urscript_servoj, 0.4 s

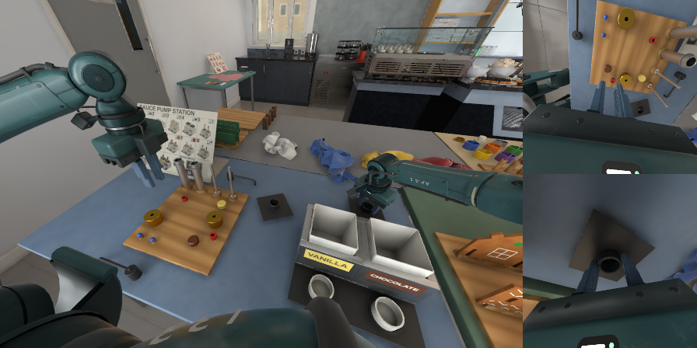R joints 89 20 -117 56 -91 64 -98, 631 -215 27, 20 -17 -97, 67 74 1, 40. L joints 120 83 -98 123 106 -106 -49, 327 352 260, 0 0 -100, 100 -4 0, 17. Torso joints 359. Base. Camera 111 26 518, 74 24 -63, 30 -95 0
servoj([1.5551, 0.3436, -2.0433, 0.9790, -1.5852, 1.1148, -1.7030]) # right
rq_move(162) # right
servoj([2.0877, 1.4403, -1.7035, 2.1547, 1.8444, -1.8467, -0.8608]) # left
rq_move(215) # left
set_torso([0.359])
set_base([0.000, 0.000, 0.0000])

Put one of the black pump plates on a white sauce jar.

servoj([1.6194, 0.3805, -2.0343, 1.0585, -1.5791, 1.1612, -1.6821]) # right
rq_move(185) # right
